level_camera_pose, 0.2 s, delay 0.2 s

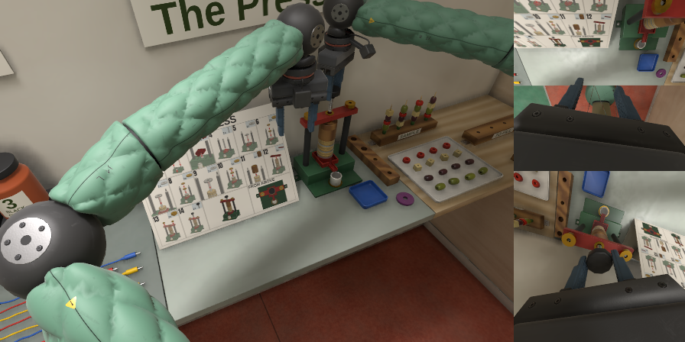R 178 434 757, -1 100 -1, -61 -1 -79, 43. L 64 413 572, 0 100 0, 99 0 15, 57. Base. Camera 725, -4 69 73, 100 6 0
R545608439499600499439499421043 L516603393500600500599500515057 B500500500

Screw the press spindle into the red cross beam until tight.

R545611439499600499439498421036
